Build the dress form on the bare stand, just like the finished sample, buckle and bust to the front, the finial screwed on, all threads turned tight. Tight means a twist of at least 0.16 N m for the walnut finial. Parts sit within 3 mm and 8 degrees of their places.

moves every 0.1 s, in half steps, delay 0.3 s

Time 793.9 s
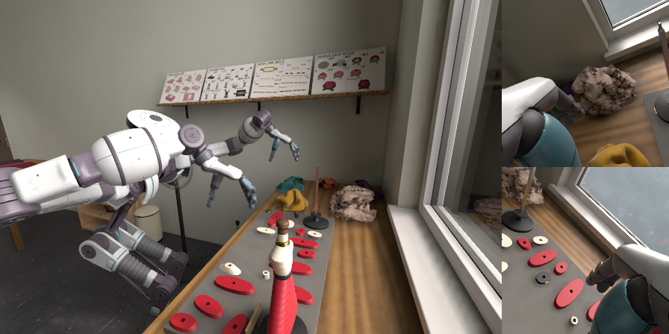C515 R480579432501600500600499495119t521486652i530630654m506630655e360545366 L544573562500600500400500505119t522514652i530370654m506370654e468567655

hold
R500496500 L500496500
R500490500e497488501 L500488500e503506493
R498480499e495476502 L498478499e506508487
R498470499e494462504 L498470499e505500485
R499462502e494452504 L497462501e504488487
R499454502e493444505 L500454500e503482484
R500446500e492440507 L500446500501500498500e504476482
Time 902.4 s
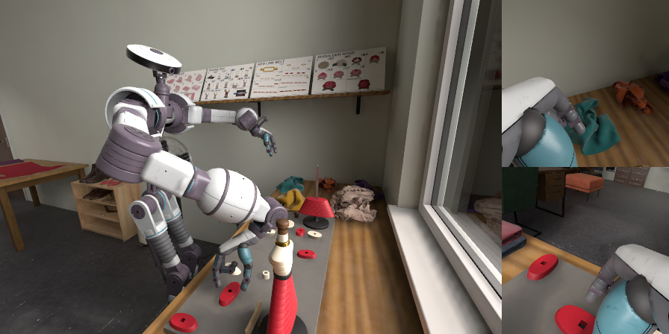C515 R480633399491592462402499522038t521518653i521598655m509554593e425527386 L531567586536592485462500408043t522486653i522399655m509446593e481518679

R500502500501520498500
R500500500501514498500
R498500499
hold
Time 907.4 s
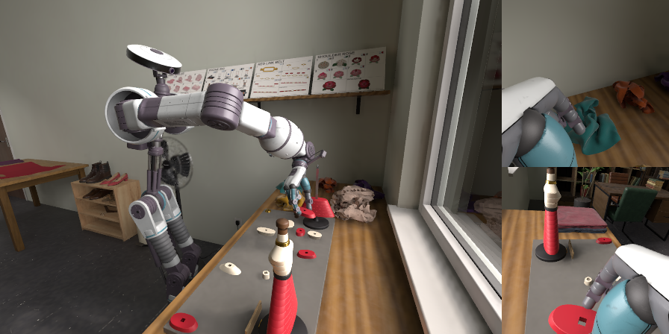C515 R547598454523592469420499440024t522526653i522585655m509556579e478500430 L531567586536592485462500408043t522486653i522399655m509446593e481518679

R534426572501468498500
R534424572501470498500
R533428571500472500500
R526442561500478500500
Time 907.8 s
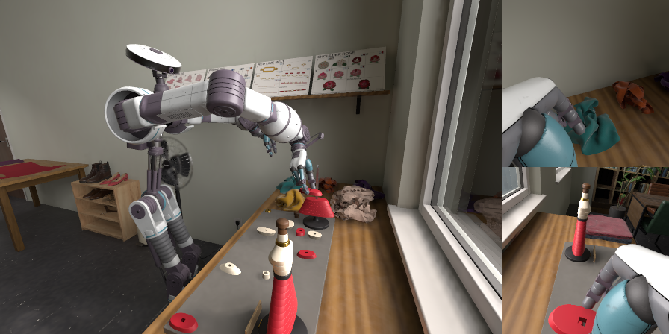C515 R557581471531592477441499419024t523525653i522585655m509556579e481491437 L531567586536592485462500408043t522486653i522399655m509446593e480518679

R524452556500486500500e510468536
R524458556500492500500e512456554
R529460560e516454568
R533468565501500498500e518474569
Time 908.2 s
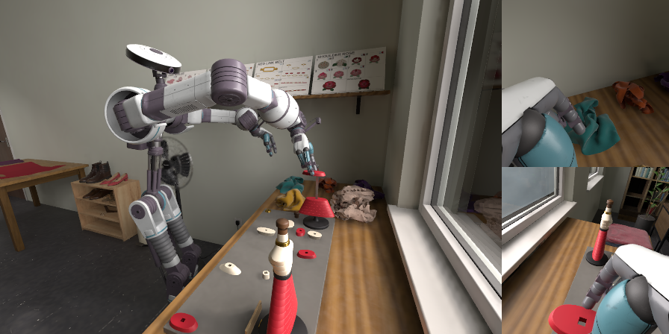C515 R564567485535592483458499409024t523525653i522585655m509556579e483482444 L531567586536592485462500408043t522486653i522399655m509446593e480518679

R534488563e523502564
R530496548t501511498i501490498
R522502528t501509499i501492499
R510508511t501511498i501490498
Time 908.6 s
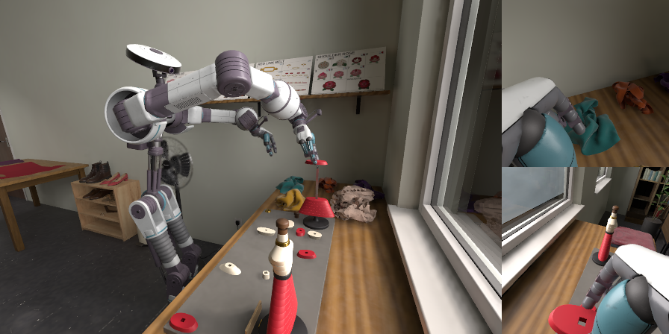C515 R569559495536592484461499408024t523525653i522585655m509556579e487475456 L531567586536592485462500408043t522486653i522399655m509446593e481518679

Rt501509498i501491498
hold
hold
R497506501t501509499
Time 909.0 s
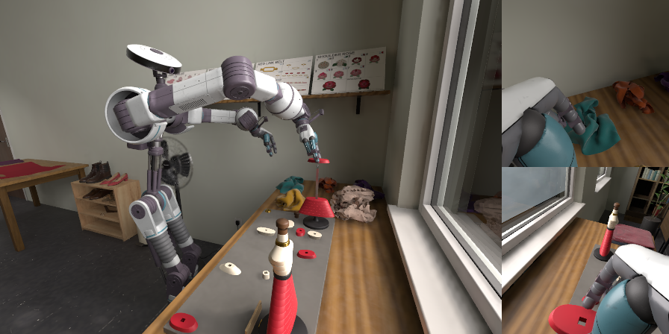C515 R574559504536592484460500408024t523526653i522585655m509556579e490477464 L532567586536592485462500408043t522486653i522399655m509446593e481518679

R496512503
R497516501
R500516500
R500518500
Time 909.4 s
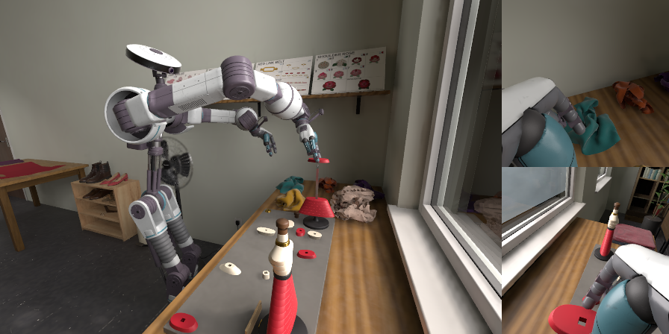C515 R574559504536592485461500408024t523526653i522585655m509556579e489477464 L531567586536592485462500408043t522486653i522399655m509446593e480518679

R500522500
R500524500
R500526500
R500532500
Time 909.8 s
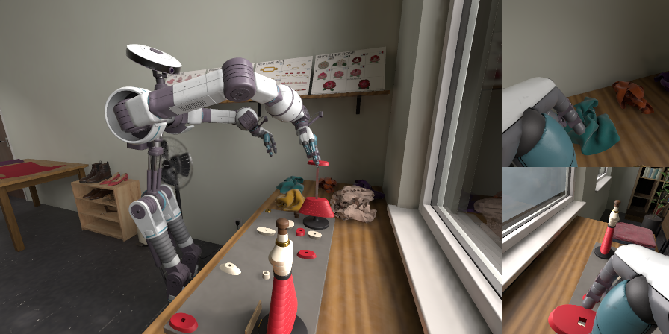C515 R574563504536592485461500408025t523525653i523585655m509556579e490479464 L531567586536592485462500408043t522486653i522399655m509446593e480518679

R500540500
R500554500
R500568500
R500582500
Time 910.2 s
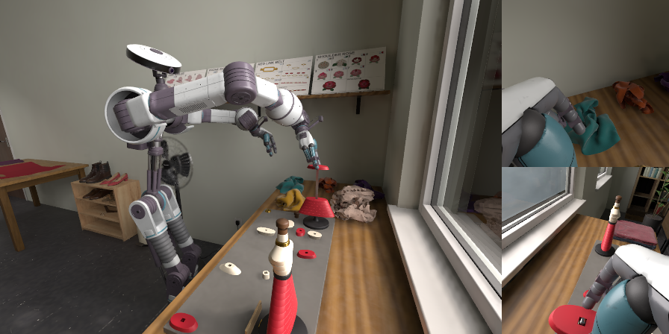C515 R574568504536592485461500408025t523525653i522585655m509556579e491482464 L531567586536592485462500408043t522486653i522399655m509446593e480518679

R500590500
R500590500
R499584502
R498572499
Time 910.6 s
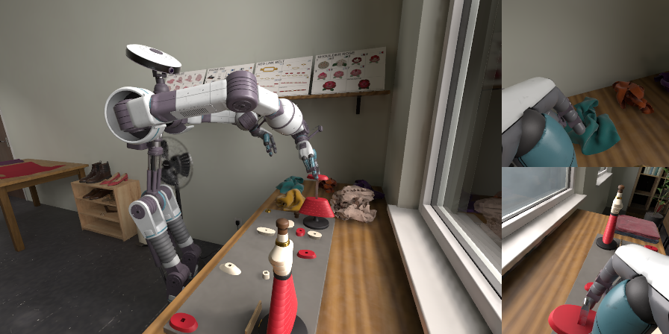C515 R574581504536592484460500408025t523525653i522585655m509556579e493490466 L531567586536592485462500408043t522486653i522399655m509446593e480518679

R498560499t501510498
R500542500
R499532502t501509499
R500514500
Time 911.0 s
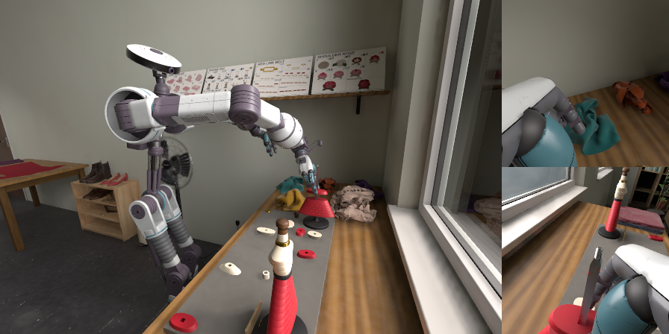C515 R574599504536592484460500408024t523526653i522585655m509556579e494501468 L531567586536592485462500408043t522486653i522399655m509446593e480518679

hold
Rt500511498i501490498
R500504500t500513498i501488498
Rt500510498i501490498
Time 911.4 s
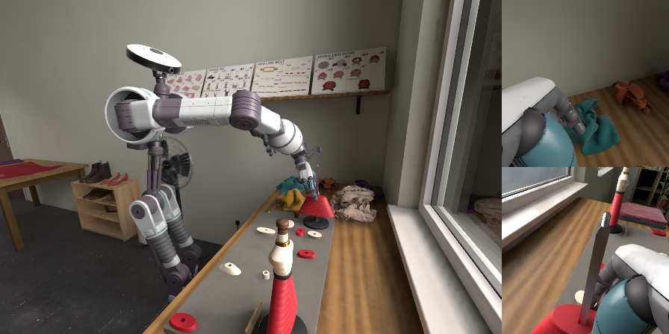C515 R574605505536592484460500408024t523526653i522585655m509556579e494505469 L531567586536592485462500408043t522486653i522399655m509446593e480518679

Rt500503500i500497500
R500502500t500499500i500501500
Rt500499500
R500498500t500499500i500501500
R494490504t500499500
R486482507t500497500i500503500
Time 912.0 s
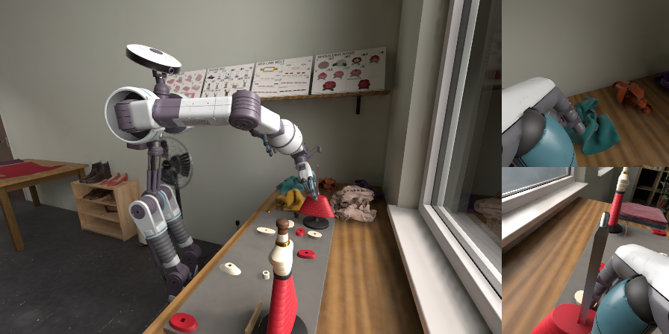C515 R574605505536592485460500408026t523524653i522586655m509556579e494505469 L531567586536592485462500408043t522486653i522399655m509446593e480518679

R478476505t499494500i499508499m500499504
R474476499i499509500m500500507
R471482482t498497500i499506500m500500507
R463492460t499500500m500500508e488476456
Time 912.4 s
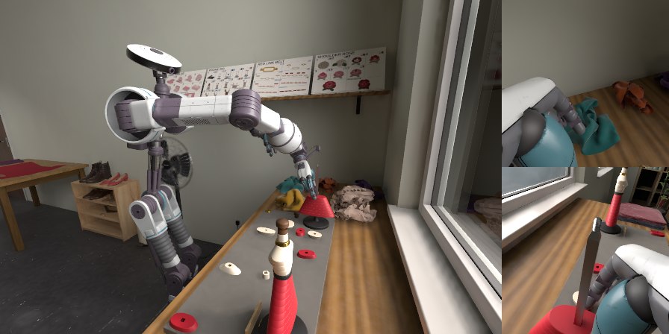C515 R572603505536592485461500408030t523522653i522589655m509556579e494504469 L531567586536592485462500408043t522486653i522399655m509446593e480518679

R455500436m499500506
R448502420m499499505
R442508408
R441506405m500500502
